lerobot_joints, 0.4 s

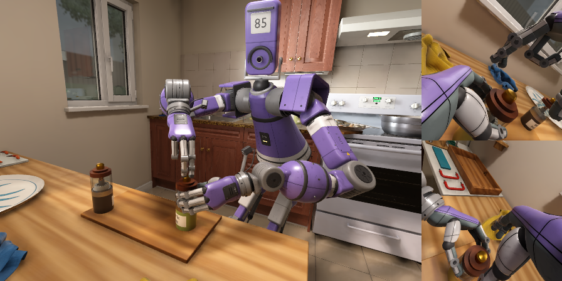R joints 108 5 -65 72 71 -70 -2, 584 134 188, 1 2 -100, 47 88 2, 93, tips 15 -10 124, 22 103 125, 5 92 126, -10 40 66. L joints 44 43 -23 109 40 -26 83, 583 139 112, 37 -86 -34, -92 -40 -1, 51, tips 17 -13 124, 22 -77 125, 5 -79 126, -12 -77 122. Torso joints 372. Base. Camera 871 561 368, -64 -74 -21, -76 65 3
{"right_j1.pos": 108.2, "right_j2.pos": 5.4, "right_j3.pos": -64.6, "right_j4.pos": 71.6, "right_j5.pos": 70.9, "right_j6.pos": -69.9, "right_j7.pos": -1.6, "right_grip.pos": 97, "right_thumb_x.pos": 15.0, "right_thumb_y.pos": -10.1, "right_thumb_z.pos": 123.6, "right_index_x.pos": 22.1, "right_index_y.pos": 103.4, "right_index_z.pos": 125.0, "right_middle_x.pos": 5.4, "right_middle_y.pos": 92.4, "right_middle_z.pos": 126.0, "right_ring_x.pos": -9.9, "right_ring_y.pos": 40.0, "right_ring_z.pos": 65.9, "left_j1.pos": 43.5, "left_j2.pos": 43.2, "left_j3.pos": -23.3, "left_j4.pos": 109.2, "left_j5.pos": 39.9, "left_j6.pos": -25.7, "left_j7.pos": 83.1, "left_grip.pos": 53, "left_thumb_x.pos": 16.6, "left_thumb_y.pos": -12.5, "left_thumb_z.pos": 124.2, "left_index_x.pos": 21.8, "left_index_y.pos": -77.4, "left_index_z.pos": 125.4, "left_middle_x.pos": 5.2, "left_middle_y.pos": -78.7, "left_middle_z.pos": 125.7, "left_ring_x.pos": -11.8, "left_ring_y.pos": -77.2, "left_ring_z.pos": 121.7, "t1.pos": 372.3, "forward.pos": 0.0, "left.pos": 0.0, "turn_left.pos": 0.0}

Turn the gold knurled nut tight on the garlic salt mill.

{"right_j1.pos": 108.3, "right_j2.pos": 5.3, "right_j3.pos": -64.6, "right_j4.pos": 71.2, "right_j5.pos": 71.0, "right_j6.pos": -69.9, "right_j7.pos": -1.8, "right_grip.pos": 98, "right_thumb_x.pos": 14.8, "right_thumb_y.pos": -7.3, "right_thumb_z.pos": 123.6, "right_index_x.pos": 23.7, "right_index_y.pos": 100.7, "right_index_z.pos": 125.0, "right_middle_x.pos": 6.1, "right_middle_y.pos": 96.9, "right_middle_z.pos": 125.0, "right_ring_x.pos": -9.9, "right_ring_y.pos": 40.0, "right_ring_z.pos": 66.1, "left_j1.pos": 43.5, "left_j2.pos": 43.0, "left_j3.pos": -23.8, "left_j4.pos": 108.6, "left_j5.pos": 40.1, "left_j6.pos": -25.7, "left_j7.pos": 82.9, "left_grip.pos": 38, "left_thumb_x.pos": 17.1, "left_thumb_y.pos": -56.4, "left_thumb_z.pos": 110.3, "left_index_x.pos": 20.2, "left_index_y.pos": -52.9, "left_index_z.pos": 119.3, "left_middle_x.pos": 5.2, "left_middle_y.pos": -65.6, "left_middle_z.pos": 123.3, "left_ring_x.pos": -11.8, "left_ring_y.pos": -72.1, "left_ring_z.pos": 121.2, "t1.pos": 372.1, "forward.pos": 0.0, "left.pos": -0.2, "turn_left.pos": 0.0}
